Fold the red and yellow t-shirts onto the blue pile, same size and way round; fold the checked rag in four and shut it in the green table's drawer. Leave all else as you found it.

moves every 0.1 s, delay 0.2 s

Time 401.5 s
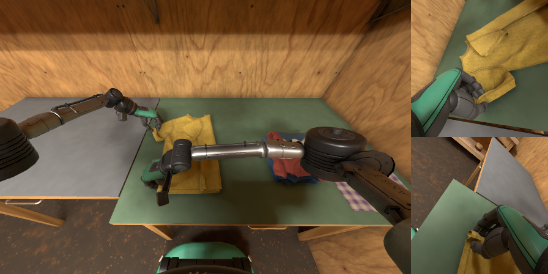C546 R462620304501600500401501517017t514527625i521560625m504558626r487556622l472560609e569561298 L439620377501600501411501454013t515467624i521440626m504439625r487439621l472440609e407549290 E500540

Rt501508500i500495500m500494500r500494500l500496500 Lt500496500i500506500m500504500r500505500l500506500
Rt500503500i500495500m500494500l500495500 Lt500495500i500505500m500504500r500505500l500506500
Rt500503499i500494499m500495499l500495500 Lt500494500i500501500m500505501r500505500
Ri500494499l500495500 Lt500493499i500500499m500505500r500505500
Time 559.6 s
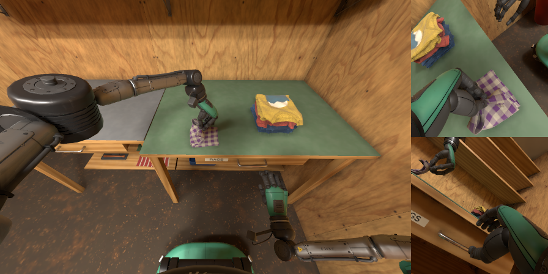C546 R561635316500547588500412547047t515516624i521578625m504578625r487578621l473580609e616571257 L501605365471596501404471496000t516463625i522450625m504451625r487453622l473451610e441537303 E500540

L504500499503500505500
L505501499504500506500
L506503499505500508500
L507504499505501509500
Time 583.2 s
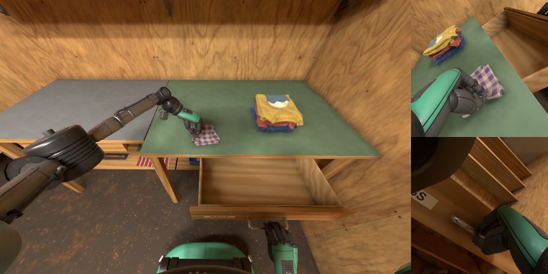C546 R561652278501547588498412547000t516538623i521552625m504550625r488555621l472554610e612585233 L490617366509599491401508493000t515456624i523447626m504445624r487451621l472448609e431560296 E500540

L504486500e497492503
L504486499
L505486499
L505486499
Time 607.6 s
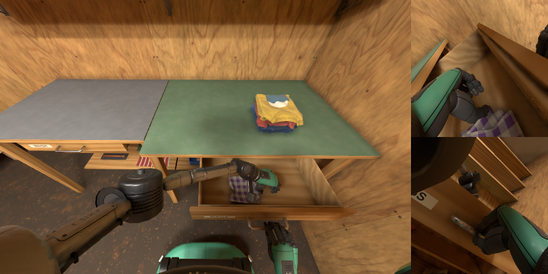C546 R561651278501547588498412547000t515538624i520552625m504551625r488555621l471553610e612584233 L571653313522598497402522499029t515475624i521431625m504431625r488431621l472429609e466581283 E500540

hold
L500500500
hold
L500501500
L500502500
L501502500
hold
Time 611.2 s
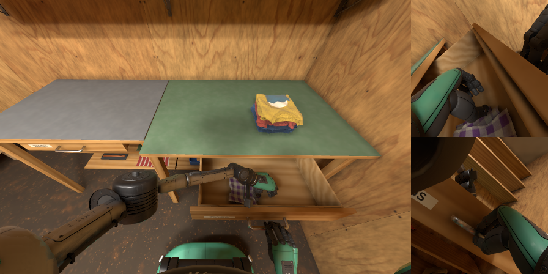C546 R561651278501547588498412547000t515538624i520552625m505551625r488555621l471553610e612584233 L568655310522598498402522500028t515475624i521431625m504431625r488431621l472429609e462583283 E500540

L497502496
Lt501505500
L498502498
hold
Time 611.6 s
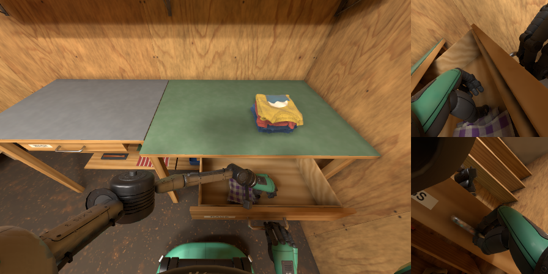C546 R561651278501547588498412547000t515538624i520552625m505551625r488555621l471553610e612584233 L567655309522597498402522499029t515475625i521431625m504431625r488431621l472429609e460583283 E500540

hold
Rm500498498
Rm500498499 L500501499
L501496500
L502490500t500503501
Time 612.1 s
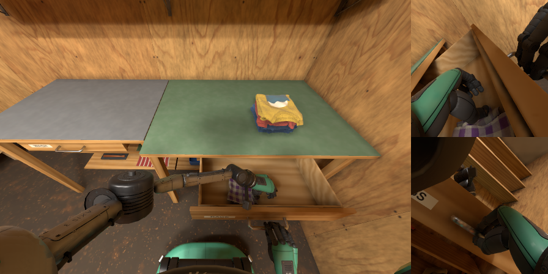C546 R561651278501547588498412547000t515538624i520552625m504551625r488555621l471553610e612584233 L567655308522597497402522499030t516476624i521431625m504431625r488431621l472429609e460583283 E500540

L503482501t500500501
L503476502500500501500t499497500e496487512
Ri500492496 L501472503500499502500t499496499e494483515
L498469504501498503500e492481516
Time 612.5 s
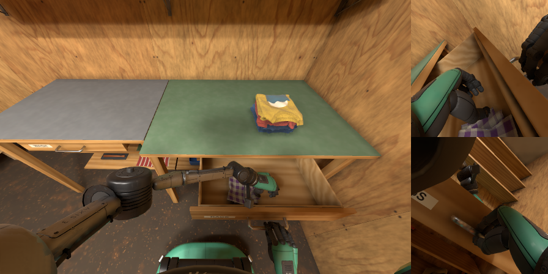C546 R561651278501547588498412547000t515538624i520552625m504551625r488555621l471553610e612584233 L567650308522598497402522499033t516479625i521431625m504431625r488431621l472429609e459582284 E500540

Rt501525489 L495468503500498503500e490482514
Ri500493497r500497498 L494468503500498504500
L492469504500498504500
Rr500497499l503492497 L491470503501498504500
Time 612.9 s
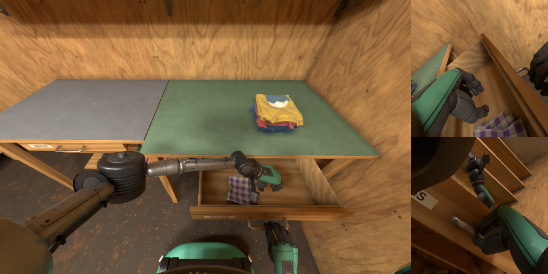C546 R561652278501547588498412547000t515538624i521552624m504551625r488555621l472553610e612585233 L566638310518598499402518497029t515475624i521431625m504431625r488431621l472429609e456575291 E500540

L489473502501497504500
L489476500500497503500
Rl503492497 L486478500500496503500
L484480499499496502500
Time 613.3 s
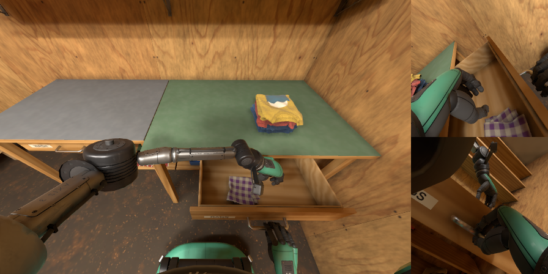C546 R561652278501547588498412547000t516538624i522552624m504551625r487554621l472553610e612585233 L562626311513599500401513493029t515475624i521431625m504431625r488431621l472429609e451568295 E500540

L480481499499495502500
L477482499499495502500
L474483498500495502500e475488503
Rr501496498 L473484498500496502500
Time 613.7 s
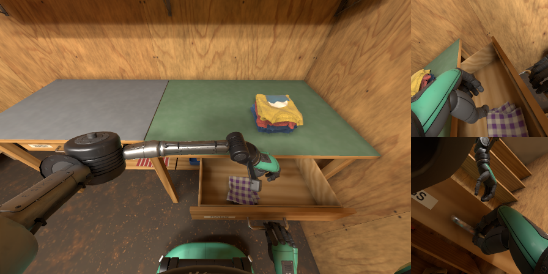C546 R561652278501547588498412547000t516538624i522552624m504551625r487554621l472553610e612585233 L554618311510599500401510487029t515475624i521431625m504431625r488431621l472429609e444564296 E500540

L471485497499496502500
L470485498499495502500
Rr500497499 L470487498499495503500
L470488497499495503500
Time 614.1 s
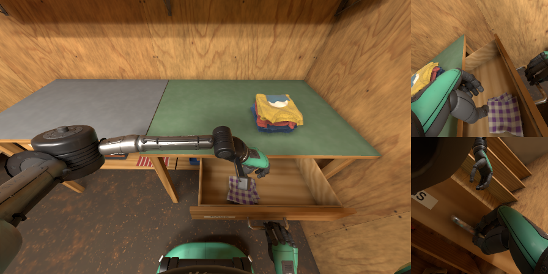C546 R561651278501548588498412548000t516538624i522552624m504551625r488554621l472553610e612584233 L543611310508600501402508480029t515475624i521431625m504431625r488431621l472429609e432560297 E500540

L471489497499495502500
L472489498499494502500
Rr501496498 L473490498499493502500
L472491497500492502500
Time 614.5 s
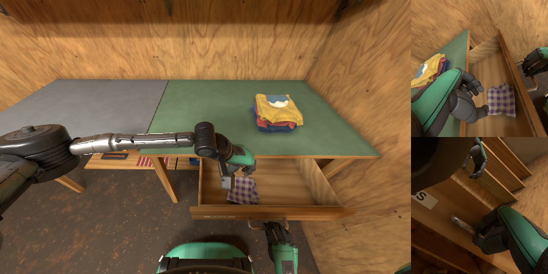C546 R561651278501547588498412547000t516538624i522552624m504551625r487554621l472553610e612584233 L530606309505600501404505472029t515475624i521431625m504431625r488431621l472429609e421557294 E500540

L472492497500491502500
L471492497499491502500e476491488
L471492498499492502500e477490487
L471493498500492502500e477491486
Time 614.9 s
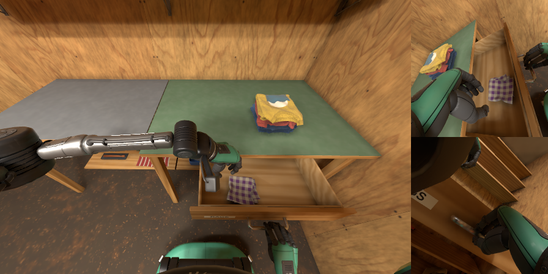C546 R561651278501547588498412547000t516538624i522552624m504551625r488554621l472553610e612584233 L518602308503600501408503461029t515475624i521431625m504431625r488431621l472429609e411555290 E500540

L473494498500492502500
L475495497499493502500
L479496498499494502500
L485497498500496501500
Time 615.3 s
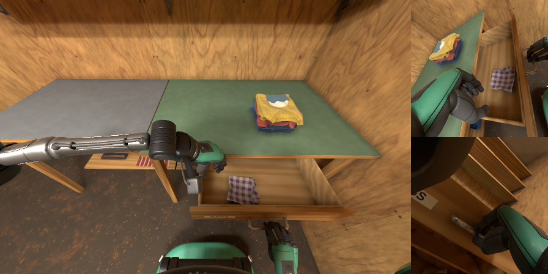C546 R561651278501547588498412547000t516538624i522552624m504551625r488554621l472553610e612584233 L506599307501600501413501450029t515475624i521431625m504431625r488431621l472429609e401551284 E500540

L492499499
hold
hold
hold
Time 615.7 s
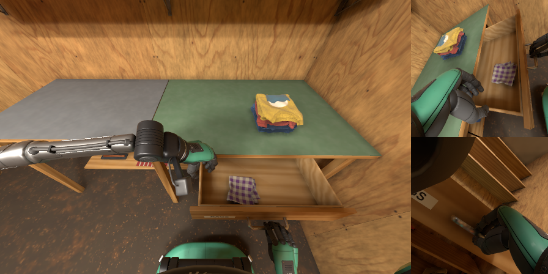C546 R561651278501547588498412547000t516538624i522552624m504551625r488554621l472553610e612584233 L501598307500600500416500446029t515475624i521431625m504431625r488431621l472429609e396550279 E500540

R501499502
R501499506
R501499512i499494498
R501499518r500497499
R501499521
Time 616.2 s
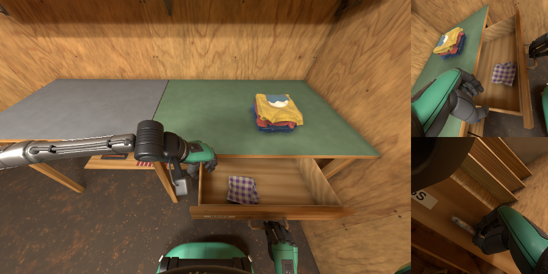C546 R561651279501548588498412548000t516538624i522551624m504550625r488554621l472553610e612584233 L501598307500600500416500446029t515475624i521431625m504431625r488431621l472429609e396550279 E500540

R501500522t501525489
R501500522
R501499523
R500499523
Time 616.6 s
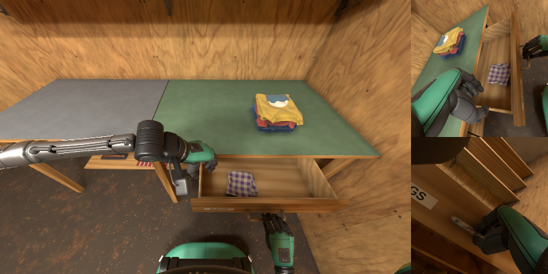C546 R561651286501547588498412547000t515538624i521551624m505550625r488553621l472553610e612584235 L501598307500600500416500446029t515475624i521431625m504431625r488431621l472429609e396550279 E500540

R500500522
R500500522
R500499522
R500499522
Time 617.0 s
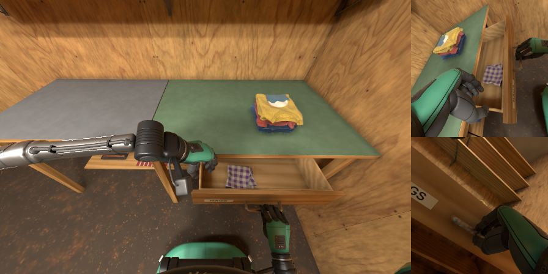C546 R561651294501547588498412547000t515538624i521551624m504550625r487553621l472553610e612584237 L501599307500600500416500446029t515475624i521431625m504431625r488431621l472429609e396550279 E500540

R500500522
R500500523
R500500523
R500499522t502525489
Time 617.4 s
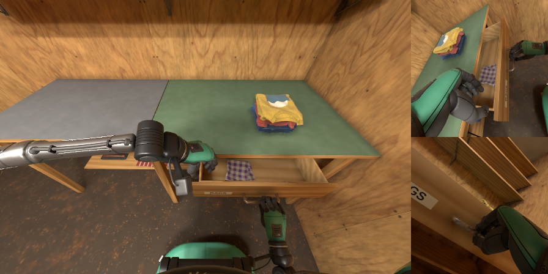C546 R561651302501547588498412547000t515538624i521551624m504550624r487553621l472553610e612584240 L501598307500600500416500446029t515475624i521431625m504431625r488431621l472429609e396550279 E500540

R500499522
R500500522
R500500523e496501511
R500500522
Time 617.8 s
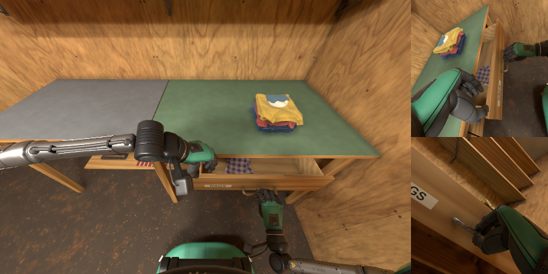C546 R561651310501548588498412548000t515538624i521551624m505550624r487553621l472553610e611584242 L501599307500600500416500446029t515475624i521431625m504431625r488431621l472429609e396550279 E500540

R500499522
R500500522
R499500523
R499500522
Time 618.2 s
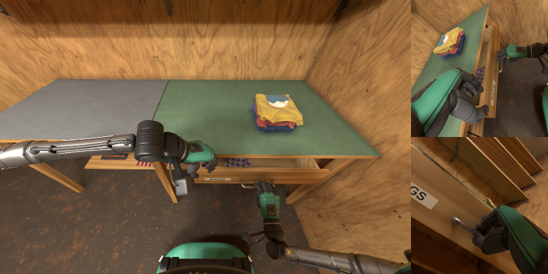C546 R561651318501548588498412548000t515538624i521551624m504550624r487553621l472553610e610584246 L501599307500600500416500446029t515475624i521431625m504431625r488431621l472429609e396550279 E500540

R500499522
R499499522
R499500523
R499500522
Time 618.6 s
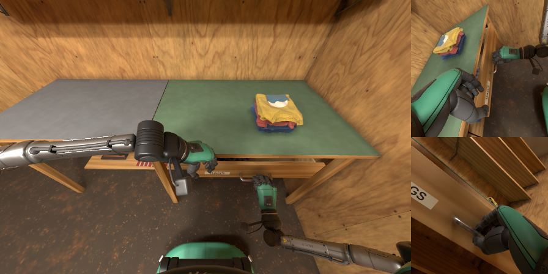C546 R561651326501548588498412548000t515538624i521551624m505550624r487553621l472553610e608585248 L501599307500600500416500446029t515475624i521431625m504431625r488431621l472429609e396550279 E500540

R499499521
R499499521
R499500520
R499500516
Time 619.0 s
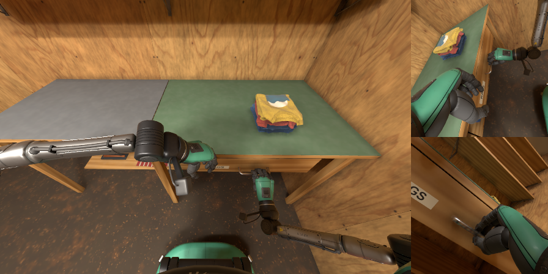C546 R561651334502548588498412548000t515538624i521551624m505550624r487553621l472553610e607586251 L501599307500600500416500446029t515475624i521431625m504431625r488431621l472429609e396550279 E500540

R499499512
Rt503525489
R499500505m500499500
hold
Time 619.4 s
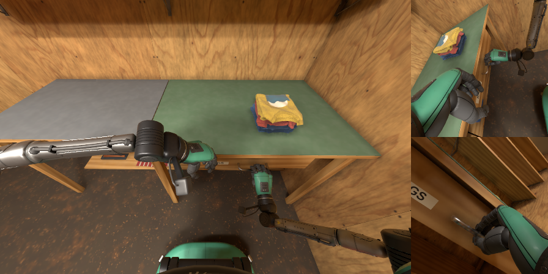C546 R561651339502548588498412548000t515538624i521551624m505550624r487553621l472553610e605586253 L501599307500600500416500446029t515475624i521431625m504431625r488431621l472429609e396550279 E500540

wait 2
Rl504492497
R499500504
R499500506
R499499507
R499499507
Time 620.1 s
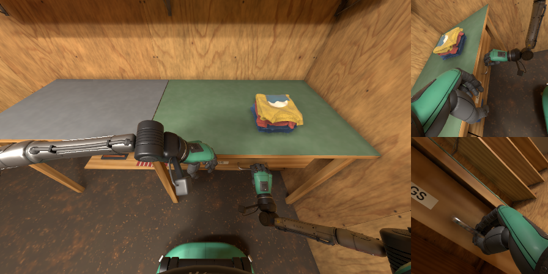C546 R561651340502547588498412547000t515538624i521551624m504550625r487553621l472553610e605586254 L501599307500600500416500446029t515475624i521431625m504431625r488431621l472429609e396550279 E500540

R499500507
R499500506
R499499505
hold
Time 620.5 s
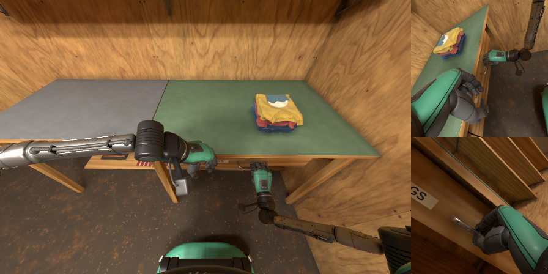C546 R561651342502548588498412548000t515538624i521551624m504550625r487553621l472553610e604586254 L501599307500600500416500446029t515475624i521431625m504431625r488431621l472429609e396550279 E500540

hold
R499500503
hold
hold
R499499504
